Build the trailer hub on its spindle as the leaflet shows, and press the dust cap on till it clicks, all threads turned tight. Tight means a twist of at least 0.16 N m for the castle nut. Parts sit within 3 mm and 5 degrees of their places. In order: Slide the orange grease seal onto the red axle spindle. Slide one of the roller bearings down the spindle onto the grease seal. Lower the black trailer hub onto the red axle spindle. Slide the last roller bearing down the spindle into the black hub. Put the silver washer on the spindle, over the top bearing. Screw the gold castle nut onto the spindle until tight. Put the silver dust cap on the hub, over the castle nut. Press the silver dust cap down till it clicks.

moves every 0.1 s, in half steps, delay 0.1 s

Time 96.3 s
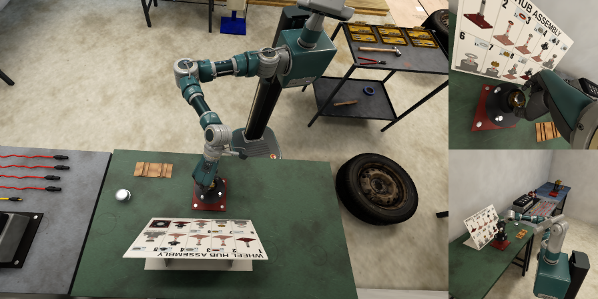C562 R501698316500600501460501408027t515518625i515576626m506543574r491541566l479539560e476655415

R511500520t500499500
R499498523
R490498527i500496499
R491498533i500493499
R500498535i500492499
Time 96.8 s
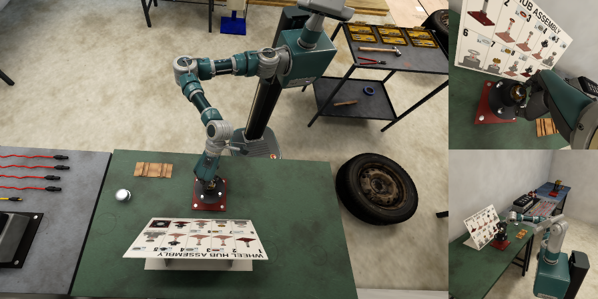C562 R501698321500600500460500408029t515518624i515582626m506543574r491541566l479539560e474655421

R514498532i501490499
R525498527i502490499
R534498515i502490500
R538498503i502493500
R537500489i502497500
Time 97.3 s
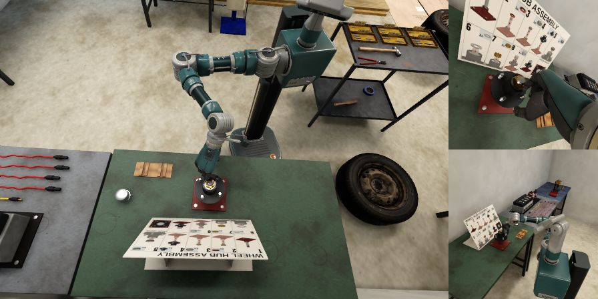C562 R504698327500600500459500409024t515518624i515570625m506543574r491541566l479539560e474655423

R530502479i501502501
R518502471i501504501
R505500468i500507501
R491500471i500509501
R478500476i499511501
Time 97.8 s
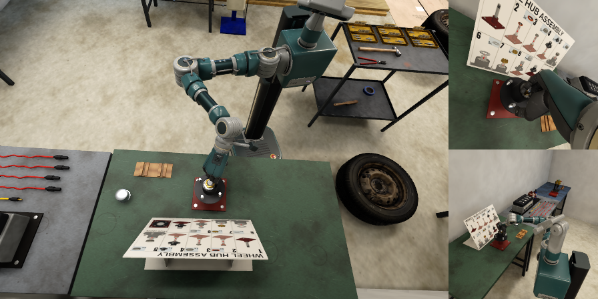C562 R510698321500600501461501408022t515518624i517567624m506543574r491541566l479539560e476655415

R468500487i498512501
R463500499i498511501
R464500515i498506500
R473498525i498500500
R485496532i497496500
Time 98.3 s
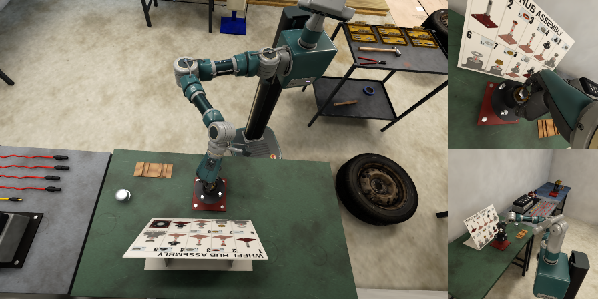C562 R502698319500600501460501408031t515518624i516584626m506543574r491541566l479539560e475655419

R498496533i498493500
R511498530i499491500
R522498526i501490499
R531498517i502490499
R538498505i502490499
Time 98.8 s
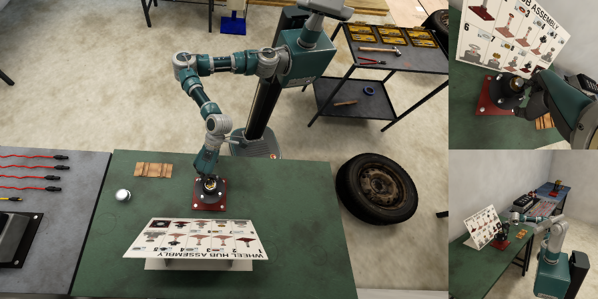C562 R502698327500600501459501409029t515518624i513579625m506543574r491541566l479539560e474654424

R539498491
R532500480
R518502471i501502501
R506502466i501504501
R497502460i500507501
